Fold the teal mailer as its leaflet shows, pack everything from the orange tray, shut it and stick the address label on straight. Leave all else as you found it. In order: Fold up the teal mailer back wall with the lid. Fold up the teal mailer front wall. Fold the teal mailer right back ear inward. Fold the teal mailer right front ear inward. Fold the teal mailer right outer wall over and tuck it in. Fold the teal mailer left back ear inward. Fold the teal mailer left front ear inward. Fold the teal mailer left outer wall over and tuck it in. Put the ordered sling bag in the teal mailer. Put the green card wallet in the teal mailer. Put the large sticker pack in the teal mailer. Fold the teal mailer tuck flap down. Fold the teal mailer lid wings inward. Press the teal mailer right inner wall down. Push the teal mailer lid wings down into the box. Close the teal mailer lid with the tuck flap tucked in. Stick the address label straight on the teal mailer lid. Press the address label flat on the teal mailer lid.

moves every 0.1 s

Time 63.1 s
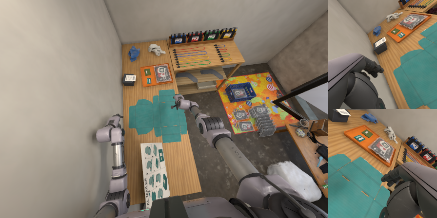C568 R528731355500600500485500599096t515488623i526605624m505606625r484606622l460602603e554627277 L420699297500600500515500401096t515512623i526395624m505394625r484394622l460398603e448653197 E491569

hold
hold
R499500501501500500500
R498499502502499500500
R496498502503498501500
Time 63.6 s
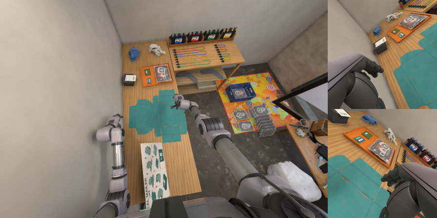C568 R527731356500600502484498599096t515488623i526605624m505606625r484606622l460602603e554628276 L420699297500600500515500401096t515512623i526395624m505394625r484394622l460398603e448653197 E491569

R496497503505498501500
R496496504506498501500
R496495505507498501500
R497493505509499501500e498512485
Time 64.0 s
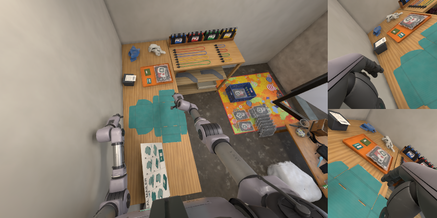C568 R525728358498599512481488597096t515488623i526605624m505606625r484606622l460602603e555633270 L420699298500600500515500401096t515512623i526395624m505394625r484394622l460398603e448653197 E491569

R499492503510499500500e498513482
R502490502510500499500e499515478
R505489500511501498500e499518474
R508488497511502498500e499518471
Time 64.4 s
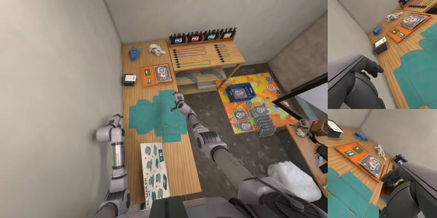C568 R527724359500596527481474595096t515488623i526605624m505606625r484606622l460602603e554640261 L420699298500600500515500401096t515512623i526395624m505394625r484394622l460398603e448653197 E491569

R513488494510503497500e500518468
R519489490509504496500e500518466
R523490485507505495500e499516463
R526492479505507495500
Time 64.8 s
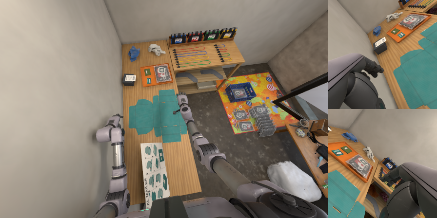C568 R536719355508592537485464592096t515488623i526605624m505606625r484606622l460602603e554647247 L420699298500600500515500401096t515512623i526395624m505394625r484394622l460398603e448653197 E491569

R529494473503508494500
R530498468500507494500
R530501463497507495500
R529505457495506496500
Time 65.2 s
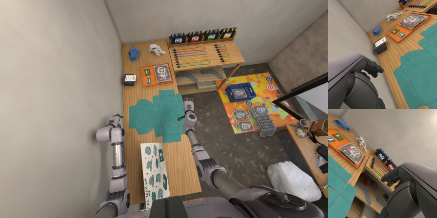C568 R549719340518592535493466594096t515488623i526605624m505606625r484606622l460602603e554652229 L420699297500600500515500401096t515512623i526395624m505394625r484394622l460398603e448653197 E491569

R525507453493504496500
R522509450491503497500
R516510449489501499500
R511511449488499500500
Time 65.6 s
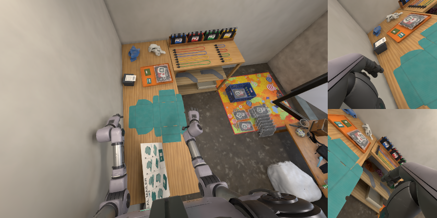C568 R557723317520596521495480598096t515488623i526605624m505606625r484606622l460602603e554653211 L420699297500600500515500401096t515512623i526395624m505394625r484394622l460398603e448653197 E491569

R506510449489497501500
R501508450489495503500
R496506452490493504500
R492504456491492505500
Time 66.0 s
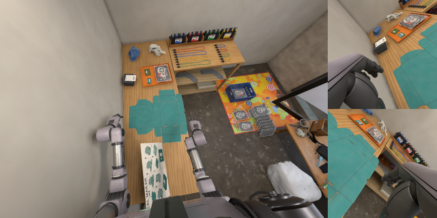C568 R557726295515599508487494599096t515488623i526605624m505606625r484606622l460602603e554651195 L420699298500600500515500401096t515512623i526395624m505394625r484394622l460398603e448653197 E491569

R490502460493491505500
R489499466494491505500
R488497470495492505500
R487496474497492505500
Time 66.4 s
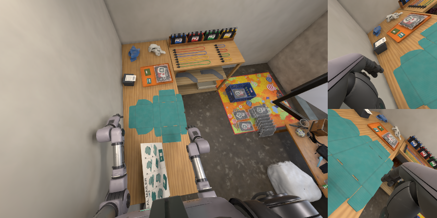C568 R551726280507600501474501597096t515488623i526605624m505606625r484606622l460602603e553647184 L420699298500600500515500401096t515512623i526395624m505394625r484394622l460398603e448653197 E491569

R489496478498493505500
R491495483499494505500
R493496488499495504500
R495497492499497502500
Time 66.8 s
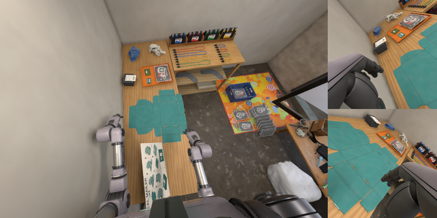C568 R548724274501600500467500594096t515488623i526605624m505606625r484606622l460602603e554644178 L420699297500600500515500401096t515512623i526395624m505394625r484394622l460398603e448653197 E491569

R497498496500498501500
hold
hold
hold
L504490502
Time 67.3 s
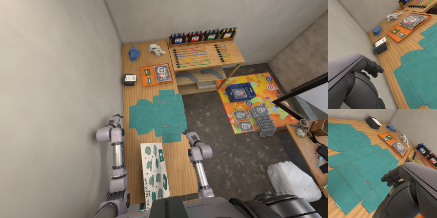C568 R547724273500600500465500594096t515488623i526605624m505606625r484606622l460602603e554644177 L420699298500600500515500401096t515512623i526395624m505394625r484394622l460398603e448653197 E491569

L509480505
L514470509
L516464510
L514467509
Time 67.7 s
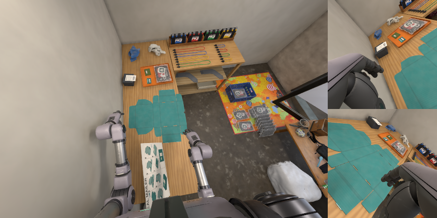C568 R547724273500600500465500594096t515488623i526605624m505606625r484606622l460602603e554644177 L426687301500600500516500401096t515512623i526395624m505394625r484394622l460398603e454653202 E491569

L510476507
L506487504
L502496501
hold
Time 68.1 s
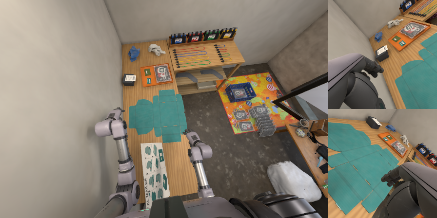C568 R547724273500600500465500594096t515488623i526605624m505606625r484606622l460602603e554644177 L428681302500600500516500401096t515512623i526395624m505394625r484394622l460398603e458652206 E491569

hold
hold
L500500500 B501500495
B504499486
B507498475
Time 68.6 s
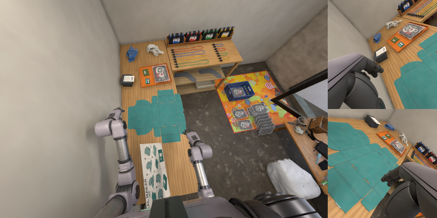C569 R542724273500600500466500594096t515488623i526605624m505606625r484606622l460602603e549644177 L424680303500600500515500401096t515512623i526395624m505394625r484394622l460398603e453652206 E491569

B510497466
B512497457
B515496448
B517495441
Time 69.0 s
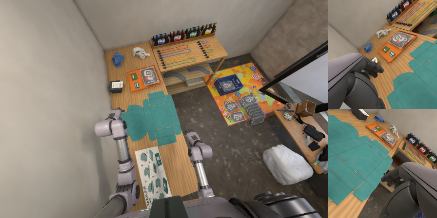C569 R546723275500600500467500594096t515488623i526605624m505606625r484606622l460602603e551643179 L428680307500600500513500401096t515512623i526395624m505394625r484394622l460398603e455652208 E491569

B518495434
B519494430
B521494426
B522493421
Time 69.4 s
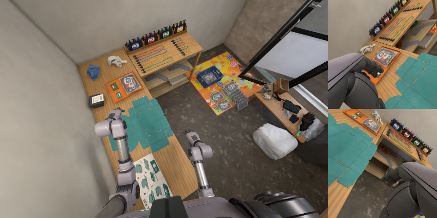C568 R550722275500600500468500595096t515488623i526605624m505606625r484606622l460602603e555642179 L432679308500600500513500401096t515512623i526395624m505394625r484394622l460398603e459651207 E491569

B522493421
B522493421
B522493421
B521494424
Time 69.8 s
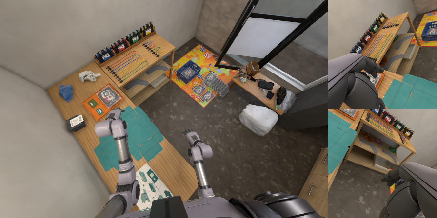C569 R550727273500600500467500594096t515488623i526605624m505606625r484606622l460602603e556648177 L432684305500600500513500401096t515512623i526395624m505394625r484394622l460398603e460656205 E491569

B519494428
B518494432
B517495438
B515496446
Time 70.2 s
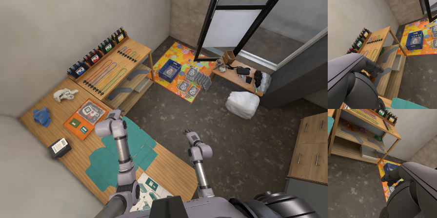C569 R548723273500600500467500594096t515488623i526605624m505606625r484606622l460602603e553643177 L430680305500600500513500401096t515512623i526395624m505394625r484394622l460398603e458651206 E491569

B513497454
B511497462
B508498471
B505499480
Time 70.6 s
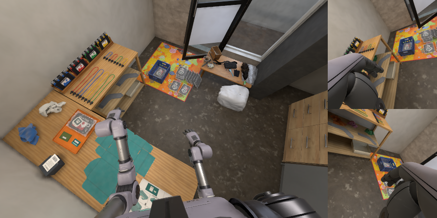C569 R552726275500600500466500594096t515488623i526605624m505606625r484606622l460602603e559646179 L434683306500600500515500401096t515512623i526395624m505394625r484394622l460398603e463655208 E491569

B503499491
B502500495
B503502490
B506504479
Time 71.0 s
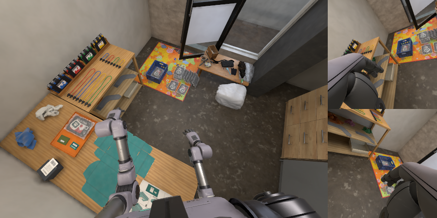C569 R552726275500600500466500594096t515488623i526605624m505606625r484606622l460602603e559646179 L434683305500600500515500401096t515512623i526395624m505394625r484394622l460398603e463654208 E491569

B510506468
B513507458
B515508450
B518509442
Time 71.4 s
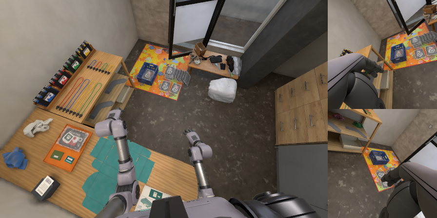C569 R548725268500600500467500595096t515488623i526605624m505606625r484606622l460602603e553645172 L430682300500600500513500401096t515512623i526395624m505394625r484394622l460398603e457654201 E491569

B520511435
B522511430
B523512425
B524512422
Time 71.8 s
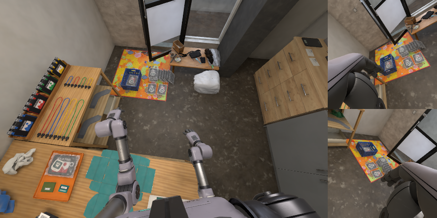C569 R549719269500600500468500595096t515488623i526605624m505606625r484606622l460602603e554640173 L431676303500600500512500401096t515512623i526395624m505394625r484394622l460398603e459648202 E491569

B524512422
B525512420
B525513420
B524512423
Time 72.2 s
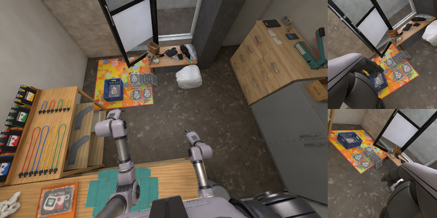C569 R551724271500600500468500595096t515488623i526605624m505606625r484606622l460602603e557645174 L434681303500600500513500401096t515512623i526395624m505394625r484394622l460398603e462653203 E491569

B522511427
B521511431
L500500500 B519510436
B517509443
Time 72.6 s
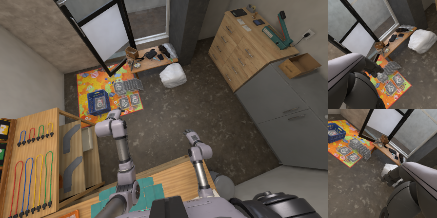C568 R543722270500600500465500594096t515488623i526605624m505606625r484606622l460602603e550643174 L425679300500600500515500401096t515512623i526395624m505394625r484394622l460398603e455651203 E491569

B514508453
B512507462
B509505471
B506503480
